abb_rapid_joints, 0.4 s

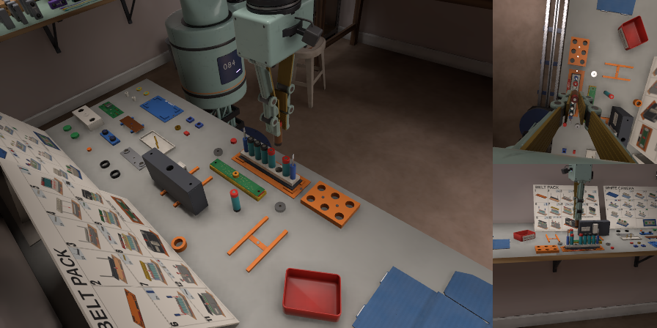R joints 28 34 106 0 40 -28, 685 -349 177, 1 0 -100, 1 -100 0, 17. Torso joints 144. Base. Camera 1051 -761 606, -54 46 -71, 71 70 -9
MoveAbsJ [28.0,34.1,105.5,-0.1,40.0,-28.3], vmax, fine, tool0;
g_MoveTo 16.7;
Set_torso [143.8];
Set_base [0.0,0.0,0.0];

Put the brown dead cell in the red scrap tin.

MoveAbsJ [28.8,37.8,95.9,-0.1,46.3,-29.1], vmax, fine, tool0;
g_MoveTo 11.1;
Set_base [0.1,0.0,0.0];
